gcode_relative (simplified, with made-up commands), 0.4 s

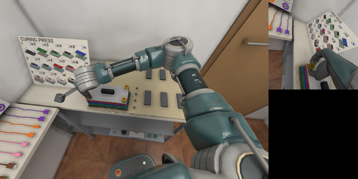R 485 124 109, 1 1 -100, 87 50 1, 22, tips 12 27 124, 24 65 126, 6 64 125, -10 43 56, -22 42 51. Base. Head -17 53. Camera 125 -24 567, 57 -17 -80, -29 -96 0

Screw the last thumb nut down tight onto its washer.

G91 G1 X-0.2 Y0.2 Z8.8 A0.0 B0.0 C0.0 S39.0
M100 (thumb) 1.5 -9.4 0.3
M100 (index) 0.0 8.3 0.1
M100 (middle) -0.1 10.8 0.6
M100 (ring) 0.1 -0.9 3.7
M100 (little) 0.1 -1.6 3.2
